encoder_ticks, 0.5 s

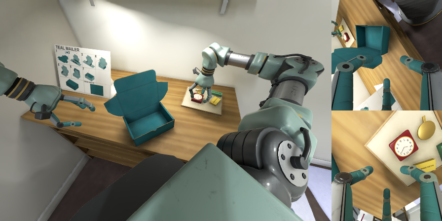R joints 120 88 -123 103 -122 104 -66, 367 -535 110, 0 0 -100, -67 -75 0, 70, tips 0 -43 147, 38 22 147, -37 21 147. L joints 77 20 -53 89 -125 118 143, 517 8 226, -12 -51 -85, -47 79 -41, 71, tips 0 43 146, 38 -22 146, -38 -22 147. Torso joints 356. Base. Head -40 48. Camera 95 -44 570, 51 -43 -75, -64 -77 1
3414,3053,643,3220,658,3228,1292,70,0,-43,147,38,22,147,-37,21,147,2922,2277,1440,3058,626,3395,3675,71,0,43,146,38,-22,146,-38,-22,147,356,0,0,2048,1598,2595

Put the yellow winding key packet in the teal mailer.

3393,3116,694,3007,621,3271,498,70,0,-44,147,37,21,147,-37,22,147,2904,2270,1524,2995,643,3378,3793,71,0,43,147,37,-21,146,-38,-22,147,356,0,0,2048,1598,2595
